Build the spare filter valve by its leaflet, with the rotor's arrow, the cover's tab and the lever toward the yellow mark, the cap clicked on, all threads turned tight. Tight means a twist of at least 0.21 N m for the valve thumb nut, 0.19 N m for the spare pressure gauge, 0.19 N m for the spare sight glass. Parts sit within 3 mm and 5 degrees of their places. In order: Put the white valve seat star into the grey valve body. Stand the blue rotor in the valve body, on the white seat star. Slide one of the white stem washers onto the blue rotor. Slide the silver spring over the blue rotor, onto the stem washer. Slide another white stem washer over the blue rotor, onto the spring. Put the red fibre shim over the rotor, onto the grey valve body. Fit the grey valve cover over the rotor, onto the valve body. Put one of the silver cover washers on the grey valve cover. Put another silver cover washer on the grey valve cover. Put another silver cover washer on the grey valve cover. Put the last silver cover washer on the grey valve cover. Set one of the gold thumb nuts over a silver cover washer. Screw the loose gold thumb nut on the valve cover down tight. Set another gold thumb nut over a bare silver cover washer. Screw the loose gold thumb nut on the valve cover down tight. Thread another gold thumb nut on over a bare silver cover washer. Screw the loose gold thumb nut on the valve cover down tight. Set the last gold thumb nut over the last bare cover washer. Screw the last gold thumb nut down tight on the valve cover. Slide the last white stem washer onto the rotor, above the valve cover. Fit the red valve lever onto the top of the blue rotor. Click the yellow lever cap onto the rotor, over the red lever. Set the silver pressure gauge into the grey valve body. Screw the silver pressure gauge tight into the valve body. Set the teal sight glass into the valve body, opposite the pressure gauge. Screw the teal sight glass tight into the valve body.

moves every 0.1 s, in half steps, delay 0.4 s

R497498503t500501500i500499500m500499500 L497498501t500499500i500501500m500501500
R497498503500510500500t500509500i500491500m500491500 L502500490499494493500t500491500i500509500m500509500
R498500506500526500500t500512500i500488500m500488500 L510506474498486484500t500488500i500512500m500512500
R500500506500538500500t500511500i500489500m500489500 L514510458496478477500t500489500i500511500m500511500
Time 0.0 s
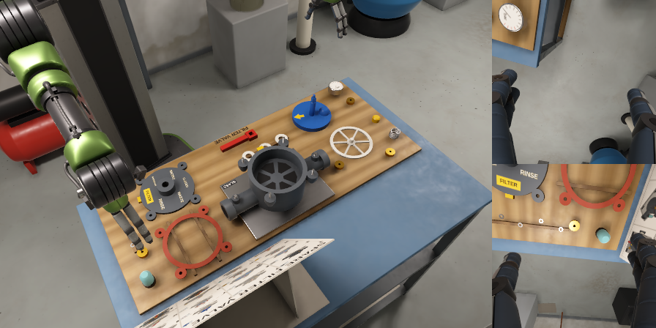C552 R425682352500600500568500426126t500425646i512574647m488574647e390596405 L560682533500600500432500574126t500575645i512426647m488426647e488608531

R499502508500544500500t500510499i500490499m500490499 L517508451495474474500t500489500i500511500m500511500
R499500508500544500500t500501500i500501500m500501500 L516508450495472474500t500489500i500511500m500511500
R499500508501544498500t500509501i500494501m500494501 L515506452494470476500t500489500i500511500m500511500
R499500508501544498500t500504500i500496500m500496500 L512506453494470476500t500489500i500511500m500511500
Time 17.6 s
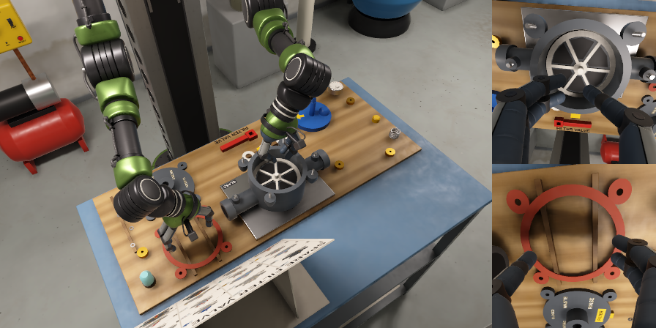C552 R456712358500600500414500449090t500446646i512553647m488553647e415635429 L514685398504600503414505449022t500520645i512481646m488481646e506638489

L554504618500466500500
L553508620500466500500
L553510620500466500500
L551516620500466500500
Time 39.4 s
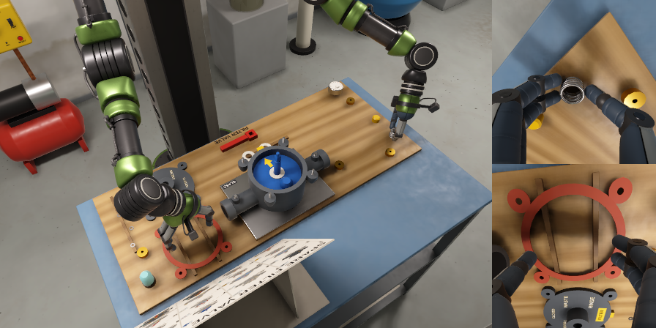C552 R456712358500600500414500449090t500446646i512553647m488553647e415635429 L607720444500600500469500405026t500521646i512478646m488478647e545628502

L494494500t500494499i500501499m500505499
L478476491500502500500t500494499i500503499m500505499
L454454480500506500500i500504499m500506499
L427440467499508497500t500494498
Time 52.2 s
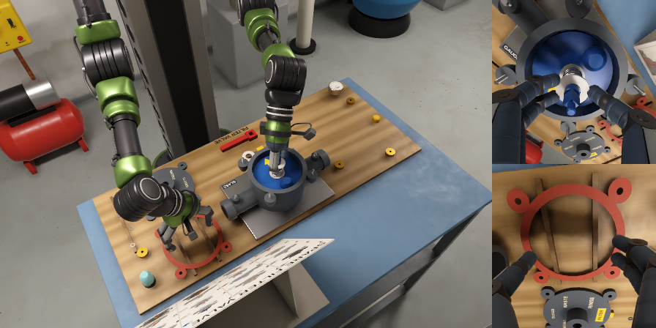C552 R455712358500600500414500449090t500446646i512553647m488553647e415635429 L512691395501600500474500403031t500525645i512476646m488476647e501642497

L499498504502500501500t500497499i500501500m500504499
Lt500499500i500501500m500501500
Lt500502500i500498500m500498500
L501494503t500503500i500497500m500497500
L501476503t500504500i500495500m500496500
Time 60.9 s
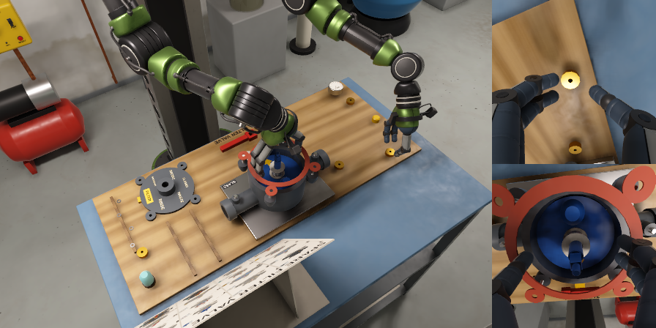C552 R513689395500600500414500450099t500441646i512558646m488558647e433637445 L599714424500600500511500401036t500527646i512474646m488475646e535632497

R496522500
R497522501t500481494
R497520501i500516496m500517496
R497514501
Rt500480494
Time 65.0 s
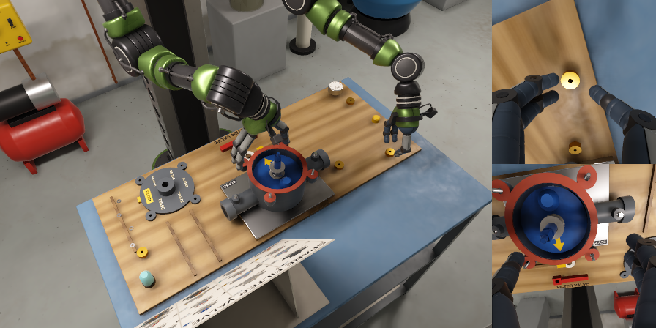C552 R503679395499600499412499452122t500430646i512569647m488569647e426641449 L599714424500600500511500401036t500527646i512474646m488475646e535633497

R378526498499512504500
R375526500499510504500
R375526500499510504500
R376526498500510504500
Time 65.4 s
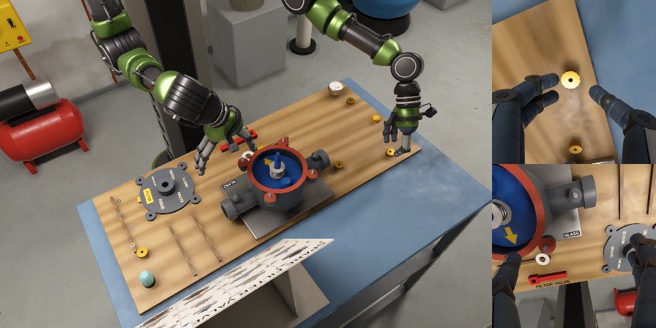C552 R478684394498600499409497459126t500426646i512573647m488573647e414646457 L599713424500600500511500401036t500527646i512474646m488475646e535632497

R378526498500512504500
R378526498500512504500
R378526498499512504500
R376526498499510504500
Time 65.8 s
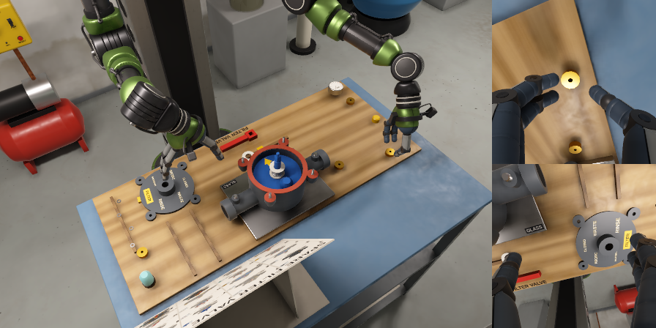C552 R455689394496600499406496466126t500426646i512573647m488573647e405648466 L599713424500600500511500401036t500527646i512474646m488475646e535632497

R376526498499510504500
R376526498499512504500
R378528498500512504500
R378532498500512506500
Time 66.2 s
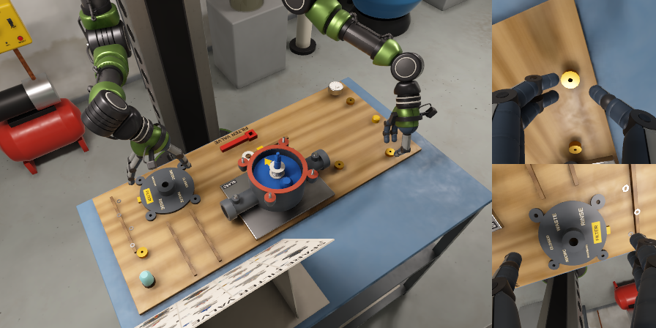C552 R433694393495600499404495473126t500426646i512573647m488573647e401649473 L599713424500600500511500401036t500527646i512474646m488475646e535632497

R378534498500512506500
R380540497498512506500
R389548498499510504500
R410556498499510504500
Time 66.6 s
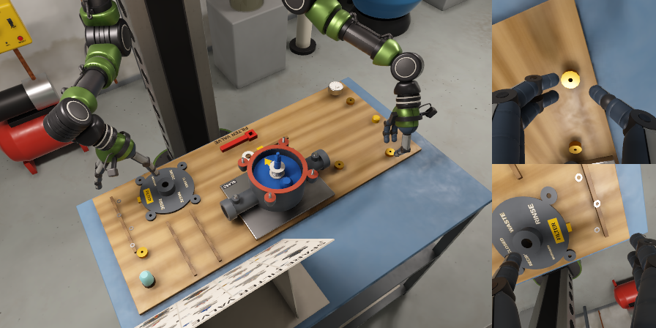C552 R411699393494600499402494480126t500426646i512573647m488573647e400649476 L599713424500600500511500401036t500527646i512474646m488475646e535632497

R436556498499508504500
R464538499
R485518500
hold
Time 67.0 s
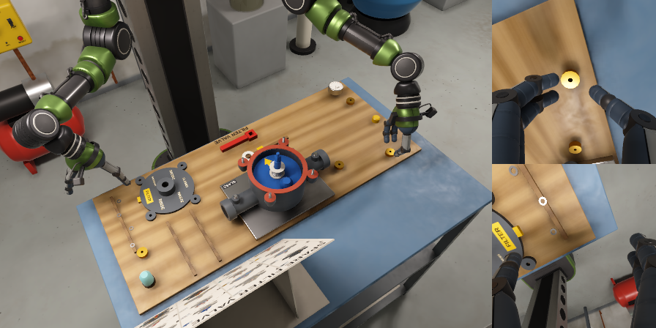C552 R389706392491600499401491487126t500426646i512573647m488573647e400649474 L599713424500600500511500401036t500527646i512474646m488475646e535632497

hold
hold
hold
hold
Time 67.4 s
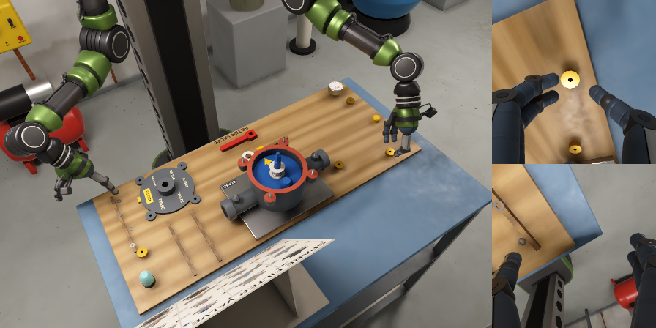C552 R381714392490600499401490490126t500426646i512573647m488573647e399649472 L599713424500600500511500401036t500527646i512474646m488475646e535632497

R502500501
hold
hold
hold
R500514496
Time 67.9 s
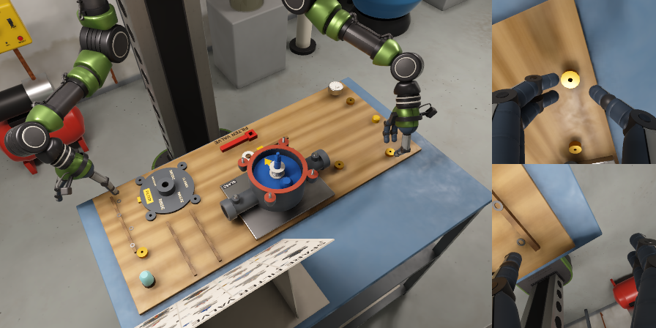C552 R381714392490599499401490490126t500426646i512573647m488573647e399649472 L599713424500600500511500401036t500527646i512474646m488475646e535632497

R499528491500502500500
R499532491
R500526496
R501518498
hold
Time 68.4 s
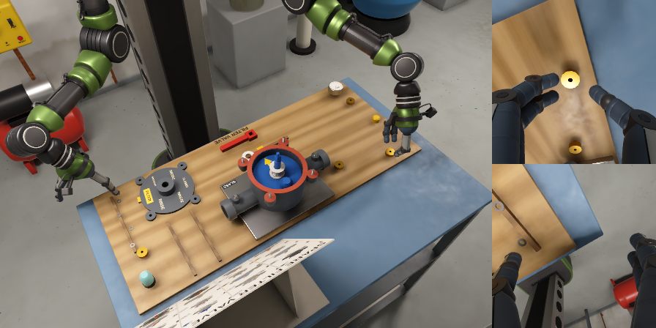C552 R381714392490599499401490490126t500426646i512573647m488573647e399649471 L599713424500600500511500401036t500527646i512474646m488475646e535632497

R499504502
hold
hold
hold
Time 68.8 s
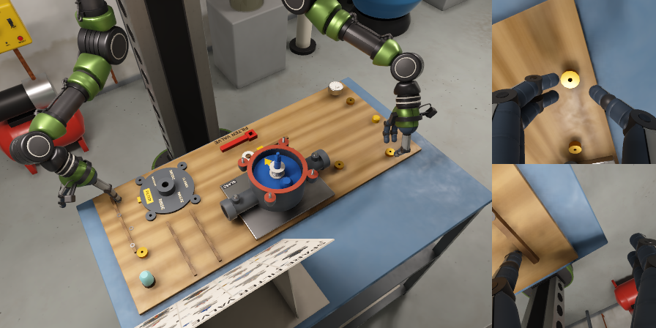C552 R381720390490599499401490491126t500426646i512573647m488573647e398648470 L599713424500600500511500401036t500527646i512474646m488475646e535632497

R506500517
R514498536
R520500547
R521496545
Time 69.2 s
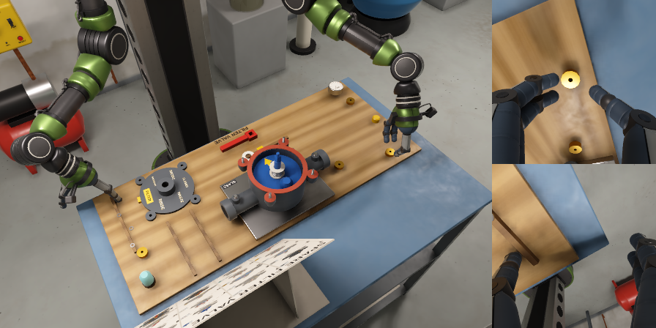C552 R381720390490599499401490491126t500426646i512573647m488573647e398648469 L599713424500600500511500401036t500527646i512474646m488475646e535632497

R513484531
R507470516
R500464504
R499466502
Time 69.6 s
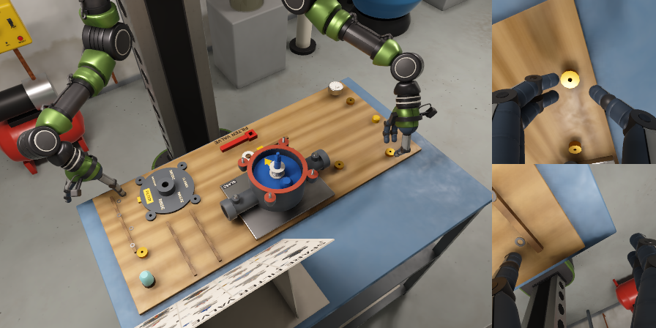C552 R384720396490599499401490491126t500426646i512573647m488573647e400649474 L599713424500600500511500401036t500527646i512474646m488475646e535632497

R497478501
R497488501
hold
hold
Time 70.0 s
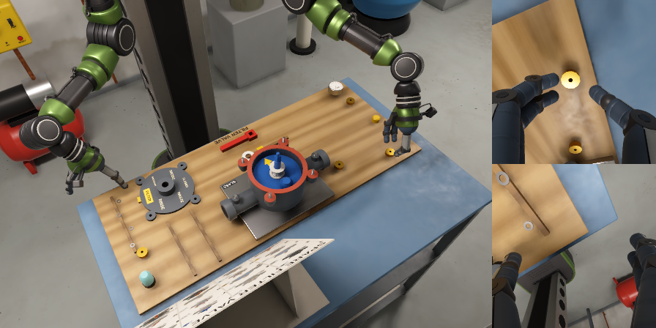C552 R385715399490599499401490491126t500426646i512573647m488573647e401649479 L599713424500600500511500401036t500527646i512474646m488475646e535632497

hold
R489512478
R478524457
R476532452
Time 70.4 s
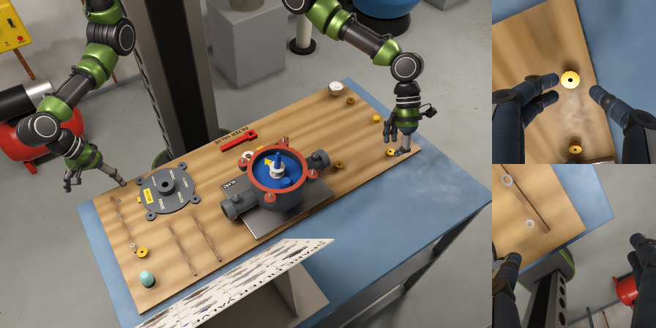C552 R385713399490599499401490491126t500426646i512573647m488573647e401649479 L599713424500600500511500401036t500527646i512474646m488475646e535632497

R480530464
R488522480
R494512493
R499506502
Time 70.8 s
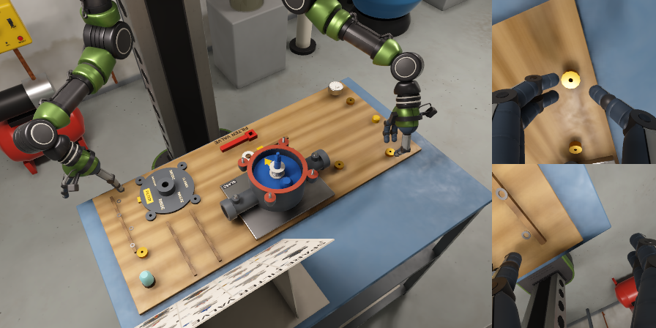C552 R383716394490599499401490491126t500426646i512573647m488573647e400649475 L599713424500600500511500401036t500527646i512474646m488475646e535632497

hold
hold
hold
R506500517
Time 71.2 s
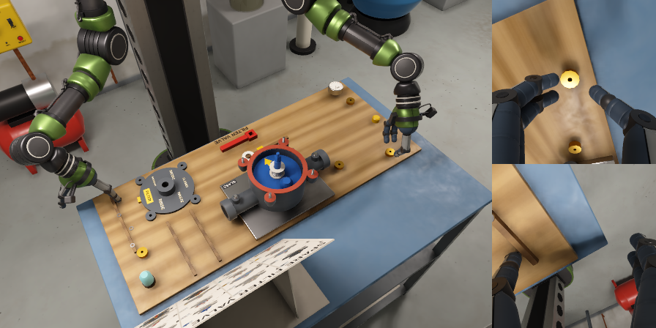C552 R381720390490599499401490491126t500426646i512573647m488573647e398648469 L599713424500600500511500401036t500527646i512474646m488475646e535632497

R514498534
R522498548
R520496547
R513484531
R505470515
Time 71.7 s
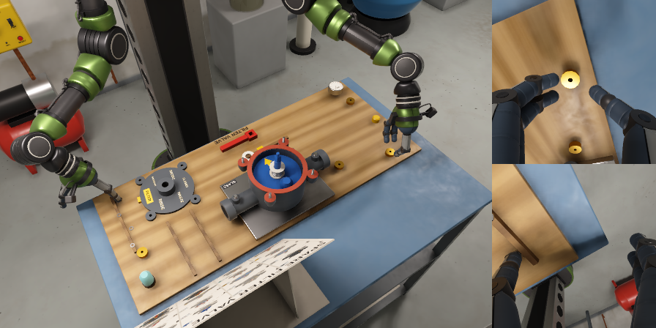C552 R382720391490599499401490491126t500426646i512573647m488573647e398649470 L599713424500600500511500401036t500527646i512474646m488475646e535632497

R500464504
R499466502
hold
R499490502
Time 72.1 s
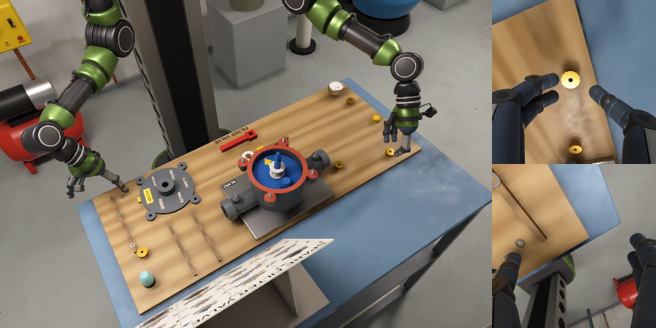C552 R385719398490599499401490491126t500426646i512573647m488573647e401649478 L599713424500600500511500401036t500527646i512474646m488475646e535632497

hold
hold
hold
R491514486
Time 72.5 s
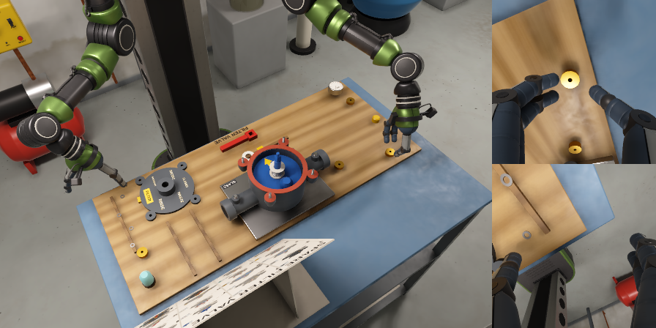C552 R385713399490599499401490491126t500426646i512573647m488573647e401649479 L599713424500600500511500401036t500527646i512474646m488475646e535632497

R485528473
R485534473
R491532484
R496522494
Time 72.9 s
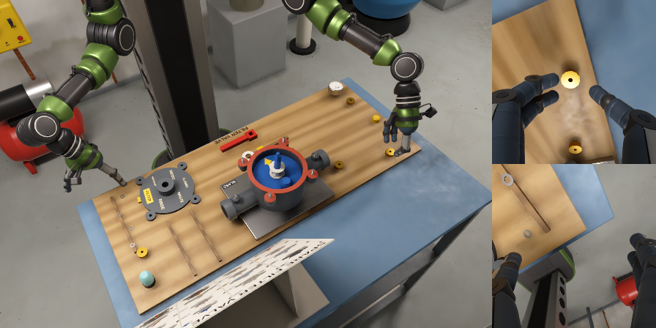C552 R385713399490599499401490491126t500426646i512573647m488573647e401649479 L599713424500600500511500401036t500527646i512474646m488475646e535632497

R498512499
hold
hold
hold
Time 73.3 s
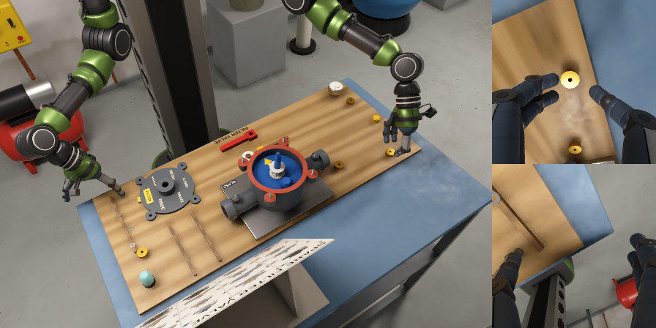C552 R383719394490599500401490491126t500426646i512573647m488573647e400649474 L599713424500600500511500401036t500527646i512474646m488475646e535632497

R507500520
R514498534
R513484533
R506470517
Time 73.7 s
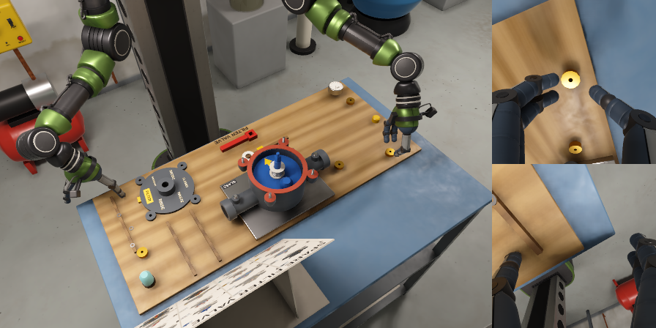C552 R383720394490599499401490491126t500426646i512573647m488573647e399649473 L599713424500600500511500401036t500527646i512474646m488475646e535632497

R500462504
R499466502
R499478502
R499490502
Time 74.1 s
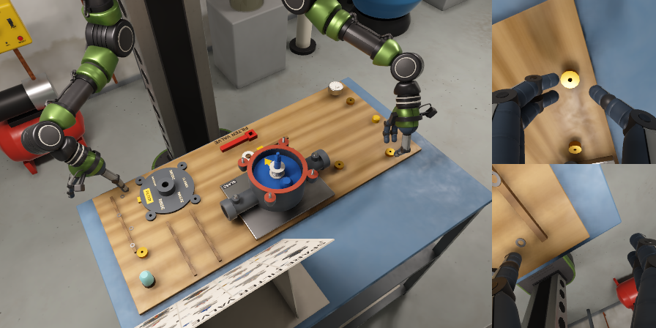C552 R385719398490599499401490491126t500426646i512573647m488573647e401649478 L599713424500600500511500401036t500527646i512474646m488475646e535632497

hold
hold
R493512486
R486526475
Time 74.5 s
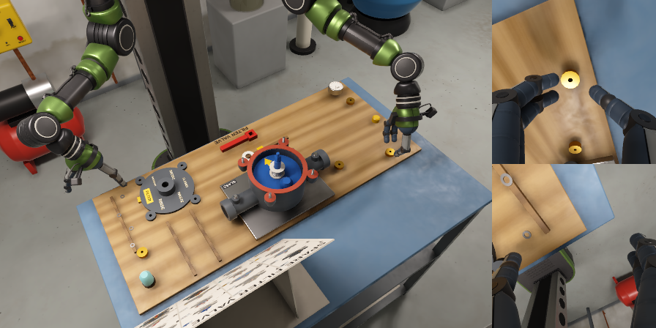C552 R385713399490599499401490491126t500426646i512573647m488573647e401649479 L599713424500600500511500401036t500527646i512474646m488475646e535632497

R485532473
R490530483
R494520493
R496512499
hold
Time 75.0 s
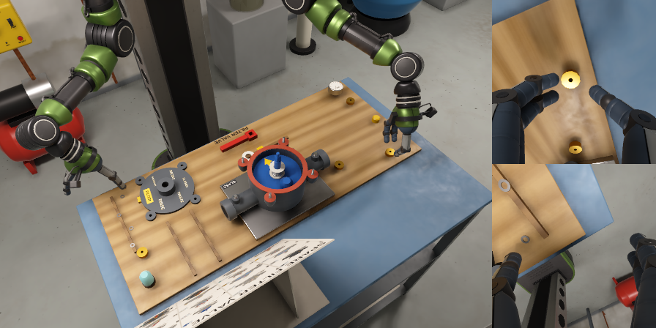C552 R385714397490599499401490491126t500426646i512573647m488573647e400649477 L599713424500600500511500401036t500527646i512474646m488475646e535632497

hold
hold
R510500519
R516496535
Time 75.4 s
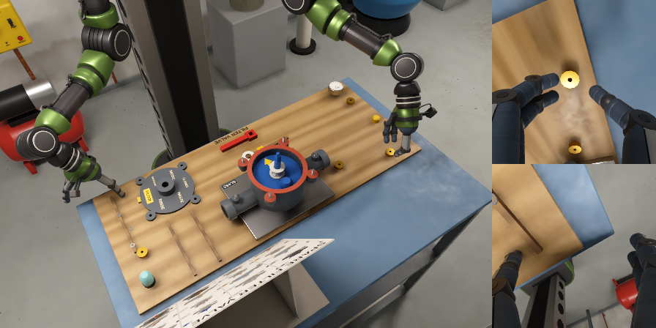C552 R383720394490599499401490491126t500426646i512573647m488573647e399649474 L599713424500600500511500401036t500527646i512474646m488475646e535632497

R514484534
R505470519
R500462504
R499466502
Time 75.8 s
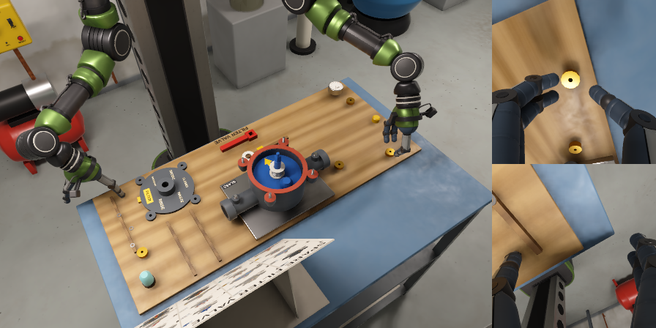C552 R383720395490599499401490491126t500426646i512573647m488573647e400649474 L599713424500600500511500401036t500527646i512474646m488475646e535632497

R500478500
R499490502
hold
hold
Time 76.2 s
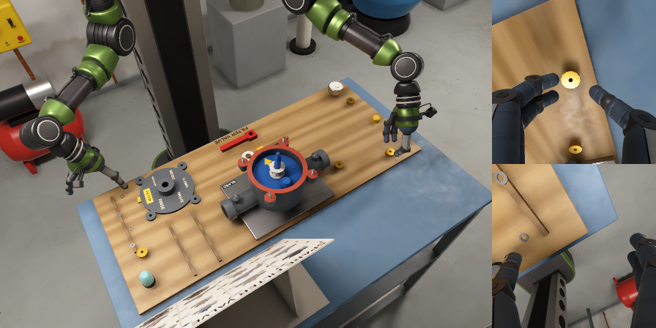C552 R385716399490599499401490491126t500426646i512573647m488573647e401649479 L599713424500600500511500401036t500527646i512474646m488475646e535632497

hold
R493514486
R486528475
R485536473
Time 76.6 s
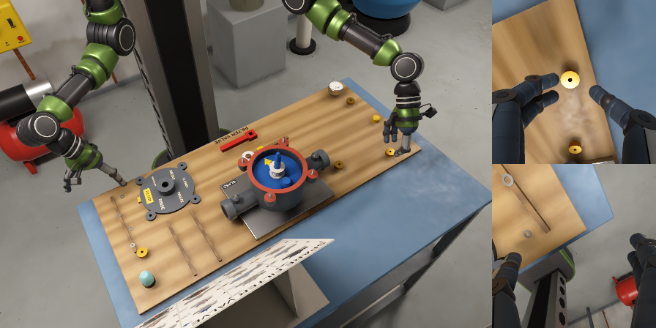C552 R385713399490599499401490491126t500426646i512573647m488573647e401649479 L599713424500600500511500401036t500527646i512474646m488475646e535632497

R490532483
R494522493
R496510499
hold
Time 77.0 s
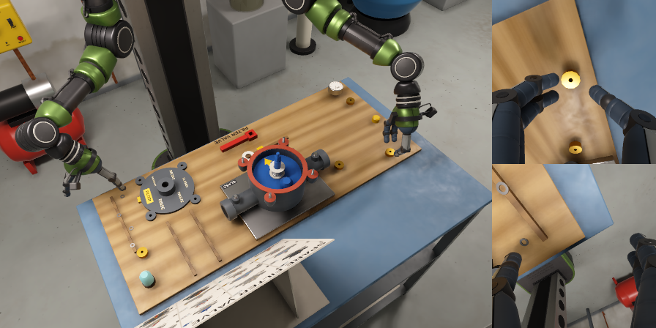C552 R384716396490599499401490491126t500426646i512573647m488573647e400649477 L599713424500600500511500401036t500527646i512474646m488475646e535632497

R499500502
hold
hold
R508500518
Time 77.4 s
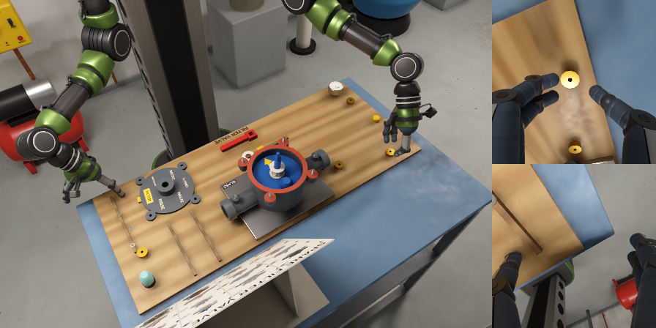C552 R383720394490599499401490491126t500426646i512573647m488573647e399649474 L599713424500600500511500401036t500527646i512474646m488475646e535632497

R514498534
R514484534
R508470518
R502462505
R499466502
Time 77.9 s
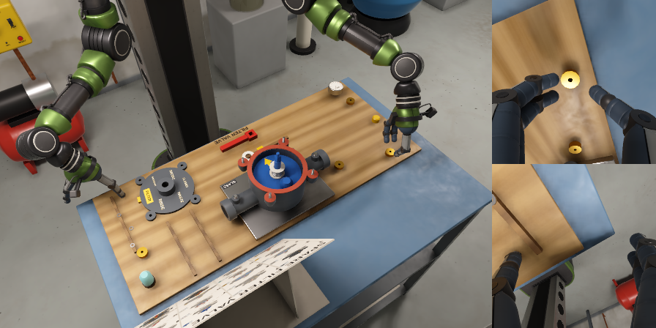C552 R383720395490599499401490491126t500426646i512573647m488573647e400649474 L599713424500600500511500401036t500527646i512474646m488475646e535632497

R497478501
hold
hold
hold
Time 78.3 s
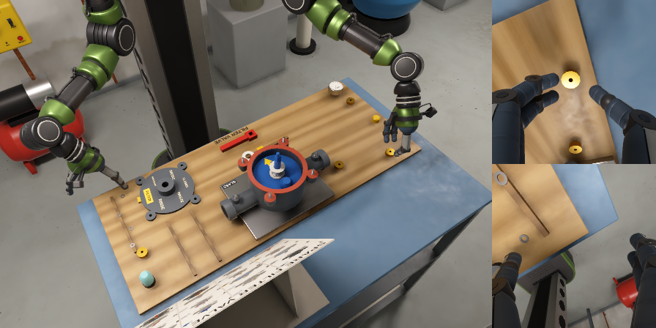C552 R385716399490599499401490491126t500426646i512573647m488573647e401649479 L599713424500600500511500401036t500527646i512474646m488475646e535632497

R493514486
R486528475
R486534475
R491530484
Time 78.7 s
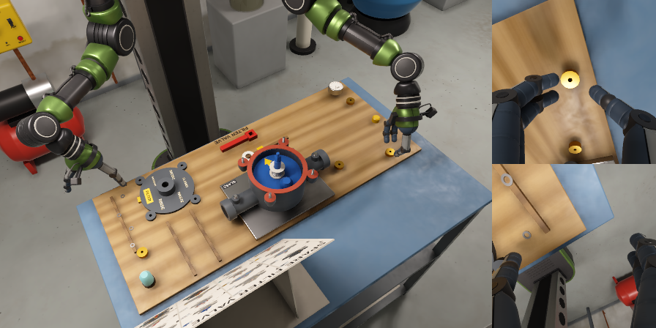C552 R385713399490599499401490491126t500426646i512573647m488573647e401649479 L599713424500600500511500401036t500527646i512474646m488475646e535632497

R496522494
R498512499
hold
hold
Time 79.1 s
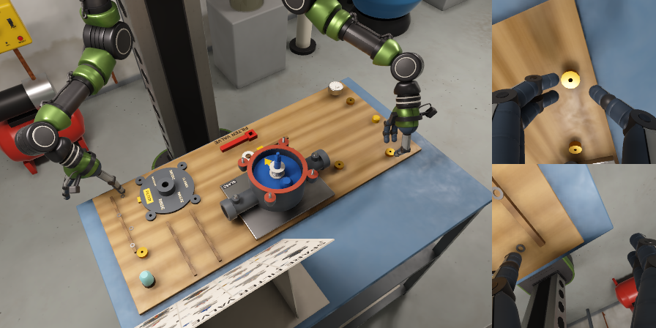C552 R384718395490599499401490491126t500426646i512573647m488573647e400649475 L599713424500600500511500401036t500527646i512474646m488475646e535632497

hold
R506500517
R513498531
R513484531
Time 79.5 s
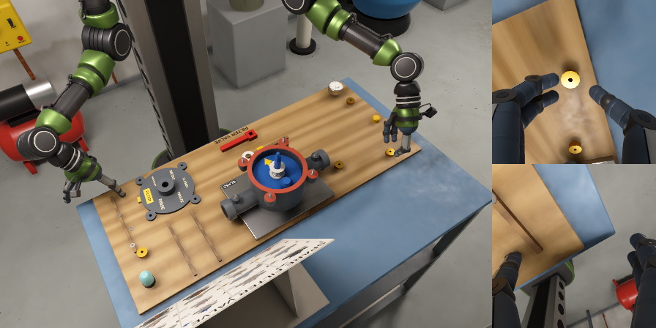C552 R383720394490599499401490491126t500426646i512573647m488573647e399649474 L599713424500600500511500401036t500527646i512474646m488475646e535632497

R508470518
R502462505
R499466502
R497478501
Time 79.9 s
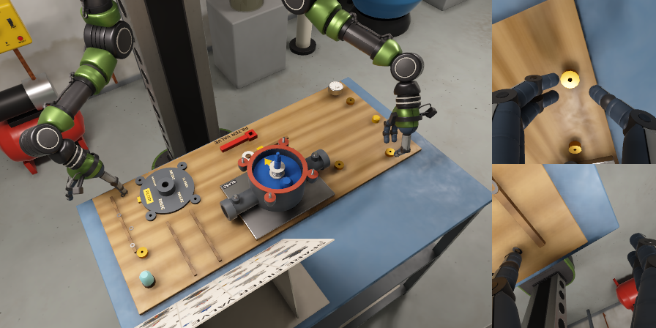C552 R385720398490599499401490491126t500426646i512573647m488573647e400649476 L599713424500600500511500401036t500527646i512474646m488475646e535632497

hold
hold
hold
R493514486
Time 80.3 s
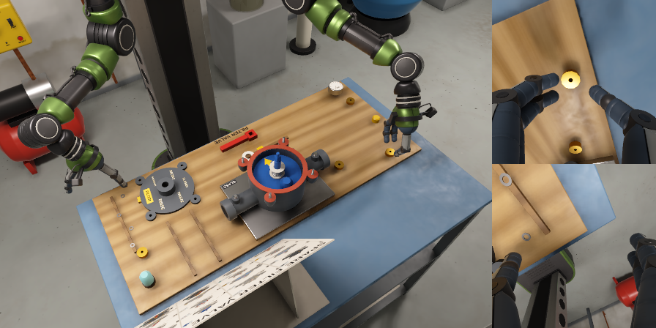C552 R385714399490599499401490491126t500426646i512573647m488573647e401649479 L599713424500600500511500401036t500527646i512474646m488475646e535632497

R486528475
R486534475
R491532486
R496522494
R498512499
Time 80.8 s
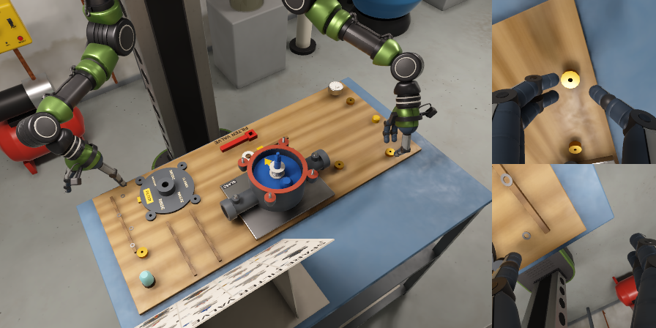C552 R385714398490599499401490491126t500426646i512573647m488573647e401649478 L599713424500600500511500401036t500527646i512474646m488475646e535632497

hold
hold
hold
hold
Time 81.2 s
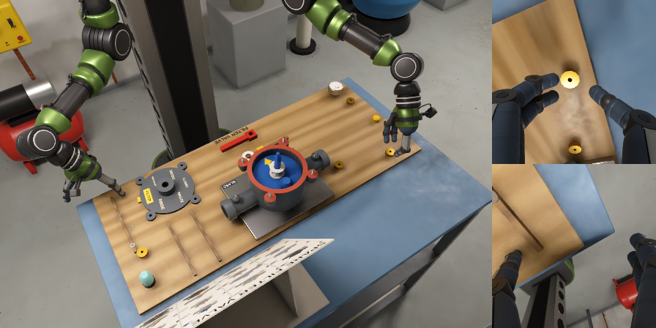C552 R383720395490599500401490491126t500426646i512573647m488573647e400649474 L599713424500600500511500401036t500527646i512474646m488475646e535632497

R508500518
R513498531
R513486531
R506470517
R500462504
